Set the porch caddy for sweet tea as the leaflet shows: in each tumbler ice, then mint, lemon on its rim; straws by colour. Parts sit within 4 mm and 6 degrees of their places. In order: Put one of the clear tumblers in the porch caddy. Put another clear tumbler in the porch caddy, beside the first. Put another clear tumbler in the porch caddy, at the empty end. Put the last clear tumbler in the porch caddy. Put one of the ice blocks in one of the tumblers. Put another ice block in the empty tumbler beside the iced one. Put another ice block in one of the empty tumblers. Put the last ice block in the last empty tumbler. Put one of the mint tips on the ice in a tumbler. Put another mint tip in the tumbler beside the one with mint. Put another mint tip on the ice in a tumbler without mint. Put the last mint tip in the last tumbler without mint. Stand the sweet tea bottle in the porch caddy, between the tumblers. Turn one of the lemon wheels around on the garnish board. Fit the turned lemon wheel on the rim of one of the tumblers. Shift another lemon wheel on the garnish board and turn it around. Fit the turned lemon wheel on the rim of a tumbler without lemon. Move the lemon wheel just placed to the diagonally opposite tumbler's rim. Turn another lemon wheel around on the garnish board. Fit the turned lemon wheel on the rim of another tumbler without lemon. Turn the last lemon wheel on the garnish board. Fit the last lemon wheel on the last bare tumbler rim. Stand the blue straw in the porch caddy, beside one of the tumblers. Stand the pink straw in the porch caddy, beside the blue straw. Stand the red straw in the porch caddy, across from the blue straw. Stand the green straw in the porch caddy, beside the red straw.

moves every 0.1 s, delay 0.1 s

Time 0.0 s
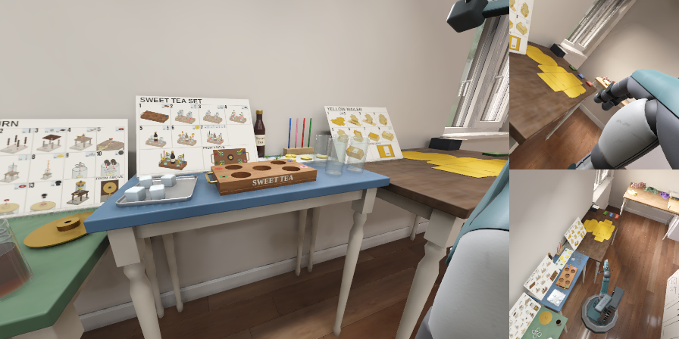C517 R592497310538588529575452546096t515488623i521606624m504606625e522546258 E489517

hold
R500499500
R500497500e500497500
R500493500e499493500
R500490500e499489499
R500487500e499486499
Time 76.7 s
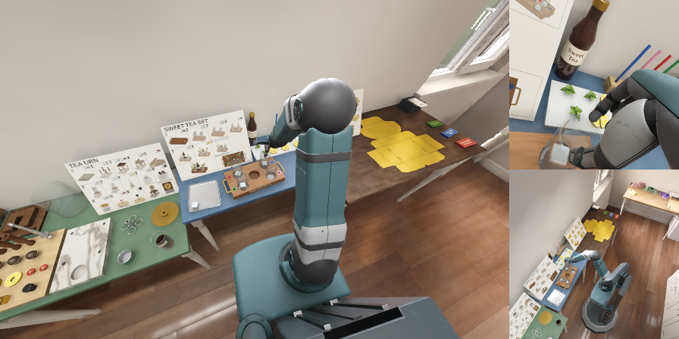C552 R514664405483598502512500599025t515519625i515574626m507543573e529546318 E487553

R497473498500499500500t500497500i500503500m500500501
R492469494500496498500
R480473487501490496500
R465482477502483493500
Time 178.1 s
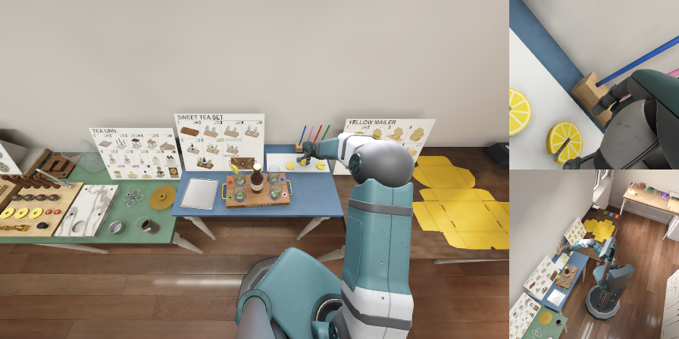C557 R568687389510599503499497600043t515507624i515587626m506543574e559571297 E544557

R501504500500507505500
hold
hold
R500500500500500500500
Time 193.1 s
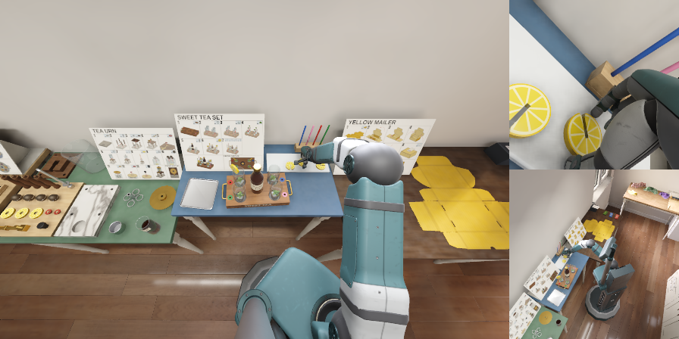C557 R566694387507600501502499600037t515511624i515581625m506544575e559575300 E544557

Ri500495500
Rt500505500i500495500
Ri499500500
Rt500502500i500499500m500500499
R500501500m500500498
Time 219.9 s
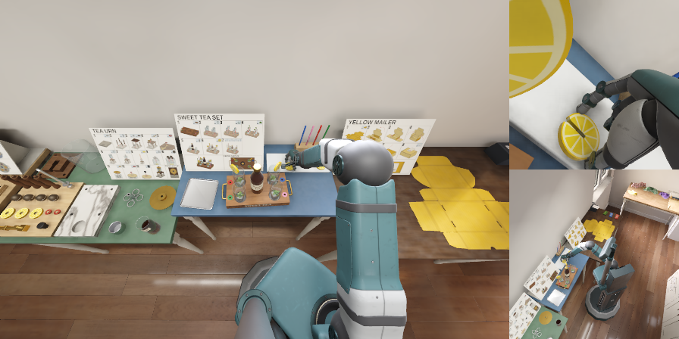C557 R548694382500600501501499600021t496522624i534570625m506545578e551572298 E544557

Rt507501500i495499500
Rt506501500i495499500
Rt506501500i495498499
hold
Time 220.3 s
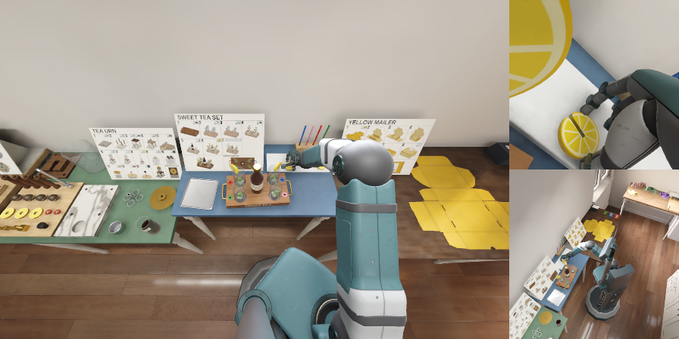C557 R548694382500600501501499600026t501518624i529574626m506545578e551572298 E544557

Rt501499500i499502500
Rt498496500i501505500
Ri502504500
Rt495499500i504501500
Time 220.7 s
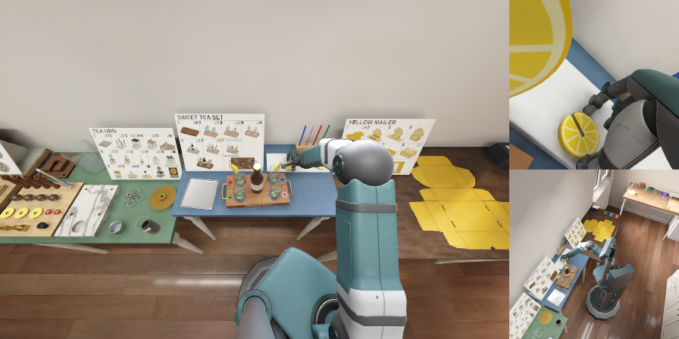C557 R548694382500600501501499600030t503516624i527576626m506545578e551572298 E544557

Rt493502500i507498500
Rt491505500i509495500
Rt493506500i507494500
Rt498506500i503495500
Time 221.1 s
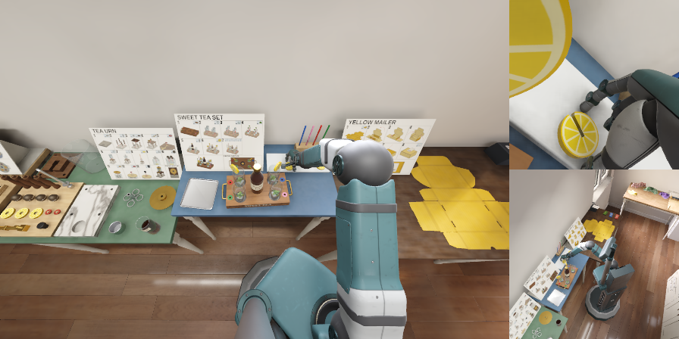C557 R548694382500600501501499600030t495515624i534576626m506545578e551572298 E544557

Rt502507500i498494500
Rt504507500i496494500
Rt504504500
hold
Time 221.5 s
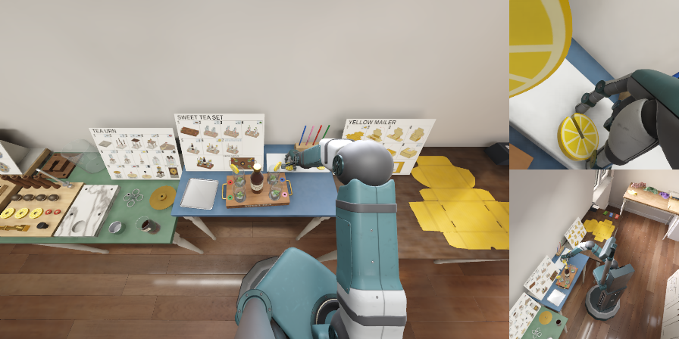C557 R548694382500600501501499600019t494523624i536570626m506545578e551572298 E544557

hold
Rt503502501i497497500
Ri497498499
Rt503502500
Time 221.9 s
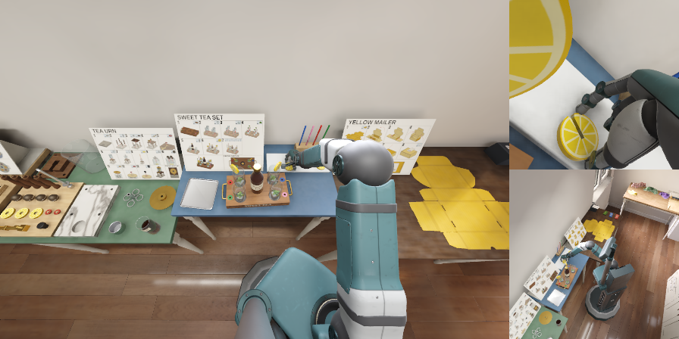C557 R548694382500600501501499600020t495522624i535570626m506545578e551572298 E544557

Rt504502500
Ri498498500
hold
Rt502503500
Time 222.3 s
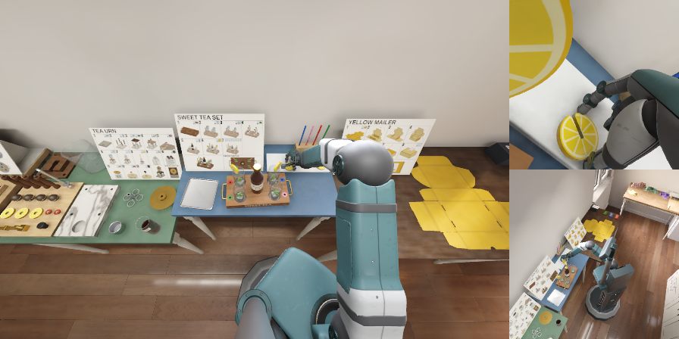C557 R548694382500600501501499600022t497521624i534571625m506545578e551572298 E544557

Rt499501500i500499500
Rt497497500i502503500
Rt497496500i502504500
Rt503495500i498506500
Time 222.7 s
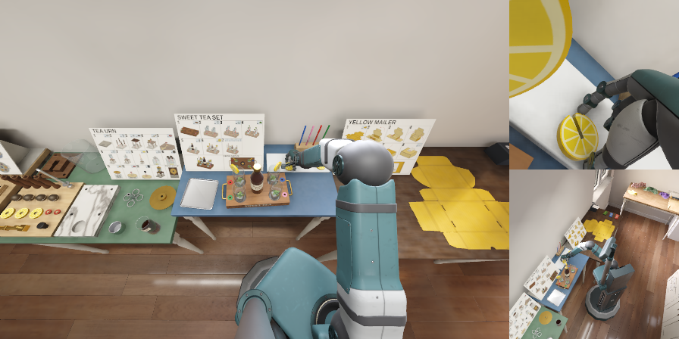C557 R548694382500600501501499600024t496520624i534572626m506545578e551572298 E544557

Rt510494500i490507500
Rt516494500i484506500
Rt516495500i484504500
Rt499501500i501500500m500500499
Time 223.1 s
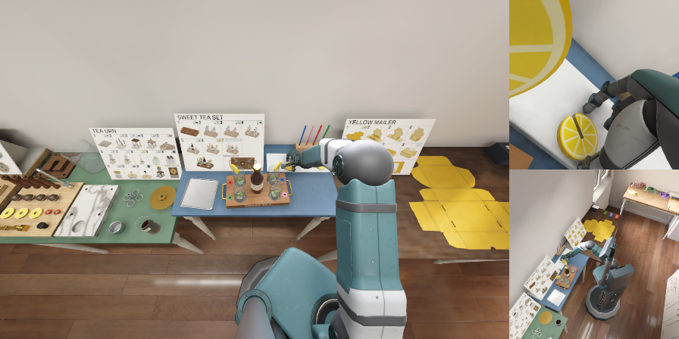C557 R548694382500600501501499600035t507513625i522580626m506545578e551572298 E544557

Rt504500500i497501500m500499497
Rt504500500i496501500m500498496
Rt507494499i494505499
R500493500
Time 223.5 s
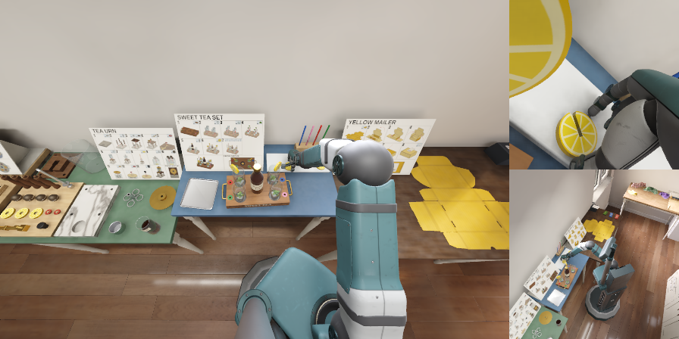C557 R548694382500600501501499600036t512512625i518582626m506544576e551572298 E544557

R500486500t501496500
R497487498501497498500
R493494497501494497500
R494499498500495497500
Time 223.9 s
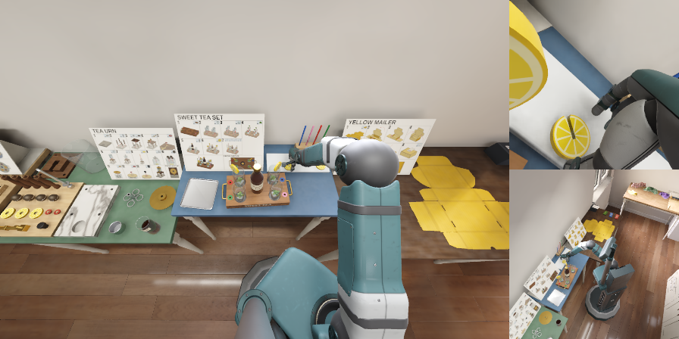C557 R548690382501600502499498600043t515507624i516586625m506543574e551569297 E544557

hold
R499500499
hold
hold
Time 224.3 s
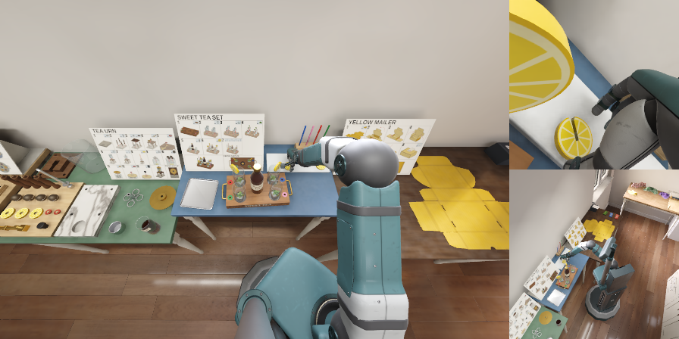C557 R546689381504600502494498600043t515507625i516586625m506543574e550568296 E544557

hold
R500505500
R500509500
R500511501
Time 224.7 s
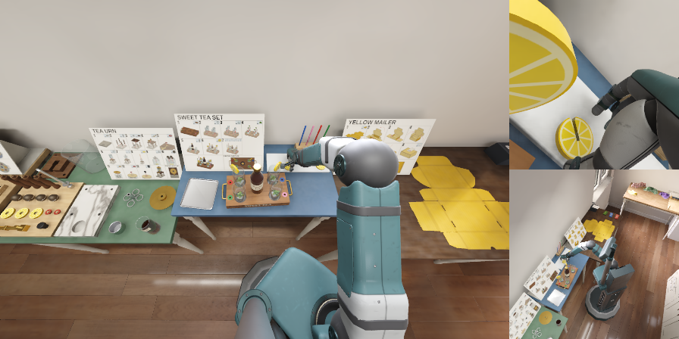C557 R546690381503600502494498600043t515507625i516586625m506543574e550569297 E544557

R500510501t500505500i499494500
R499506500
hold
Rt500504500i500495500
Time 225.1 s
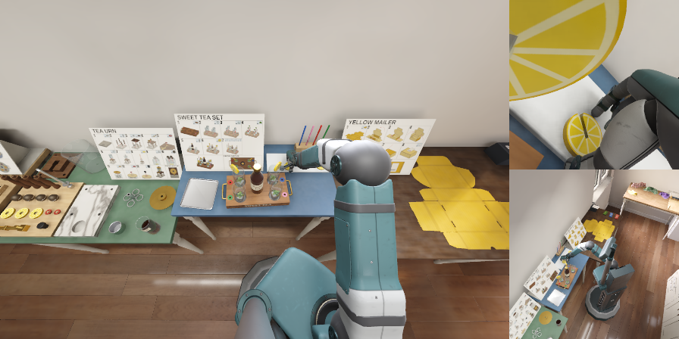C557 R546694381503600502494498600037t515511625i515582625m506543574e550572298 E544557

Ri500495500
Rt500503500i500495500
Rt500504500i500495500
Rt500501500i501498500
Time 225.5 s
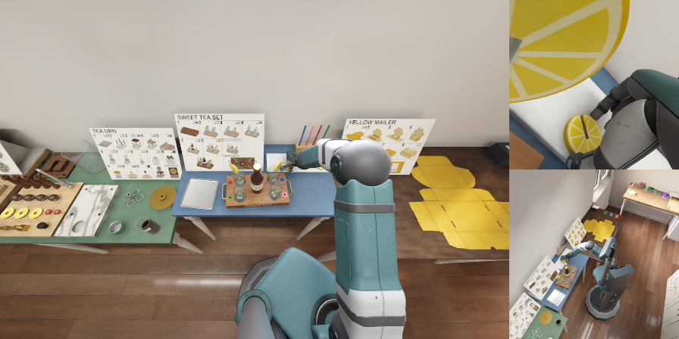C557 R546694381503600502494498600032t515513625i514578625m506543574e550572298 E544557

R501499500m500500498
R501493500
R500483500t500502500i500498500
R499470499500499500500t501503500m500500499
R498459497500498499500
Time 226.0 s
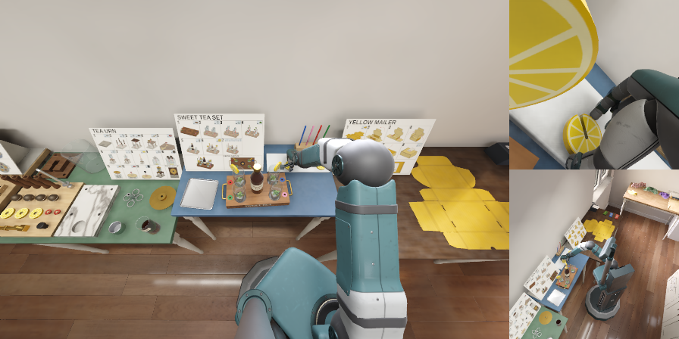C557 R546691381503600502494498600033t515513625i515578625m506543572e550569297 E544557

R494447493501494497500
R489440487503490494500m500500499
R482438479504483490500
R476442472505477486500
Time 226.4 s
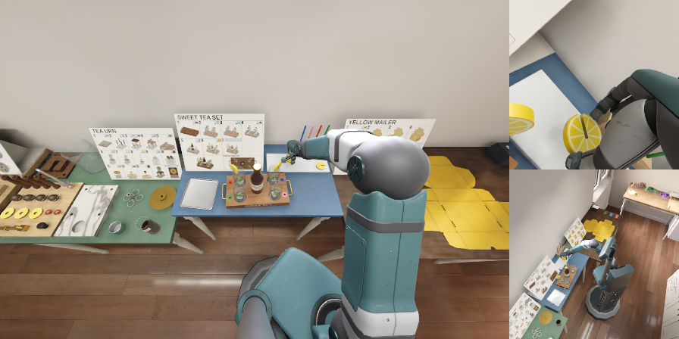C557 R544669378508600505486496599032t515514625i515578625m506543572e549556285 E544557

R471446468507473483500
R467449466508471482500
R465453464509469480500
R464458464510468479500
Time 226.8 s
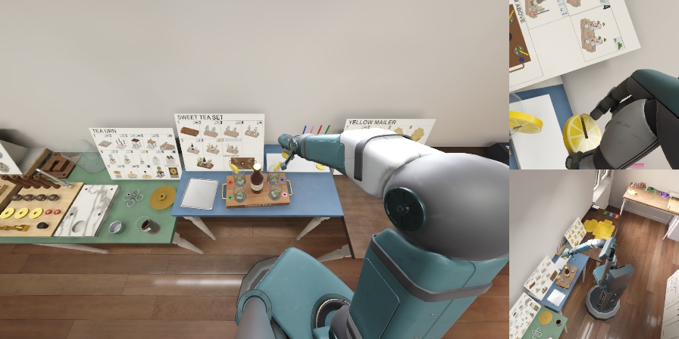C557 R533646366526594522450494586032t515514625i515578625m506543571e546541264 E544557

R464465466511468479500
R463471467512469479500
R463479469513469479500
R464485470514470479500
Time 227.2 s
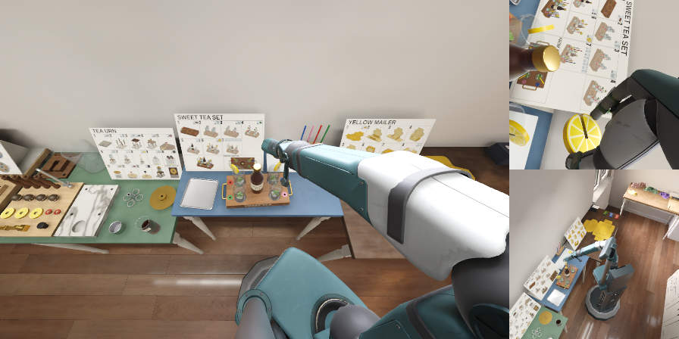C557 R519629353536578552416503554032t515514625i515578625m506543571e546533244 E544557

R463492472515470479500
R463498473516470480500
R462506475518471480500
R462513477519472480500
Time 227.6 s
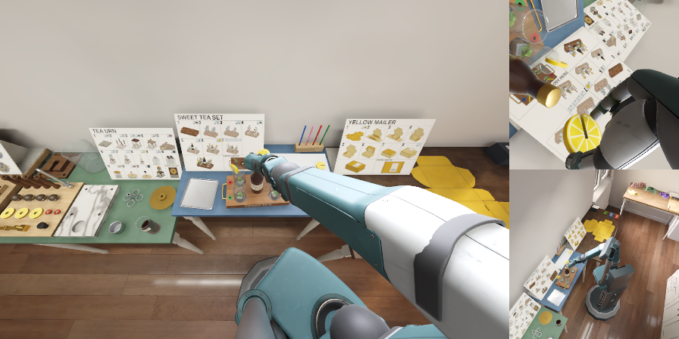C557 R504624342528552581404524517032t516514625i515578625m506543571e546532235 E544557

R461521478520472480500
R461527480521473480500
R463536483521476481500
R467544486520479484500
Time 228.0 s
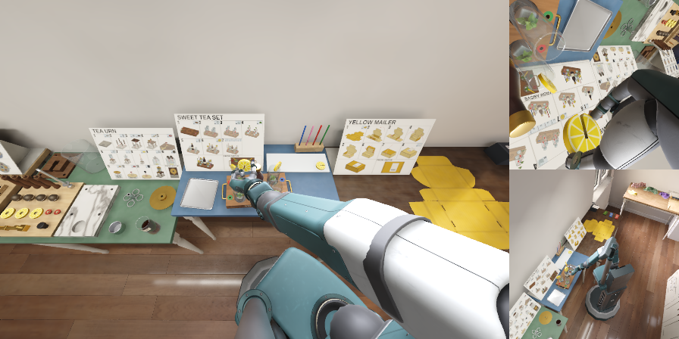C557 R488631334502521598414551491032t516514625i515578625m506543571e540533241 E544557

R475551490515485489500
R484552493509491493500t499502500
R492543495505495497500
R497530497502498499500
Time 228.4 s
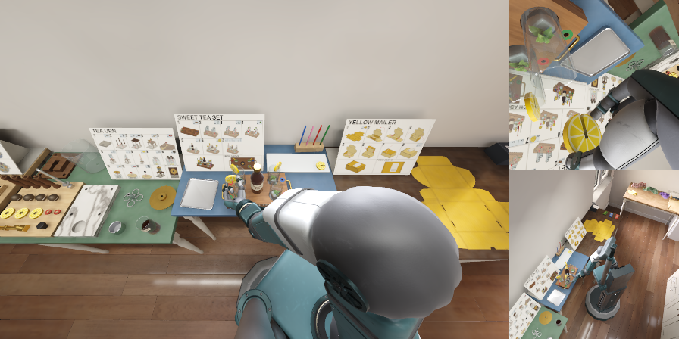C557 R477650330482500598428568487032t515514625i515578625m506543571e523544260 E544557

R499516498
hold
hold
hold
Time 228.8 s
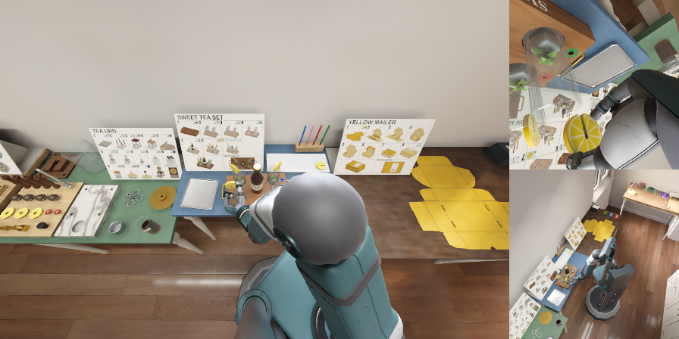C557 R476658330480498598429569487032t515514625i515578625m506543571e516550267 E544557

R499503501
R499507501501500501500
R499510501
R500511500
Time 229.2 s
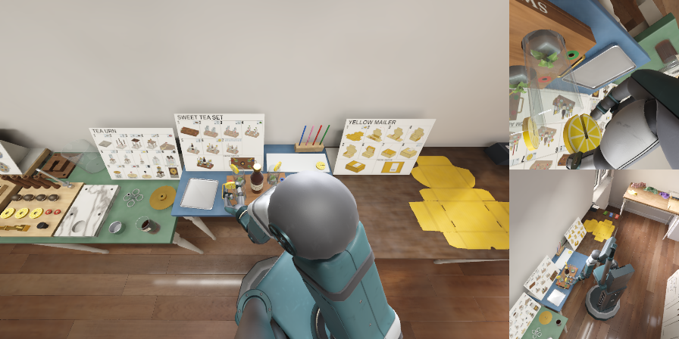C557 R475660330480498598428568487032t515514625i515578625m506543571e515552268 E544557

R500512500
R500512500
R500512500
R500510499
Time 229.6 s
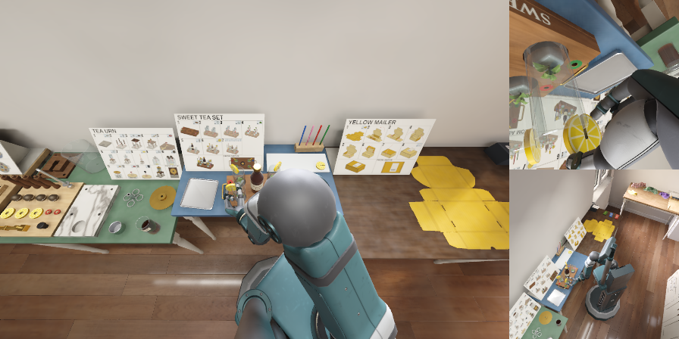C557 R475665330480498598428568487032t515513625i515578625m506543571e512556272 E544557

R500506499
hold
R500500500
hold
Rt500501500
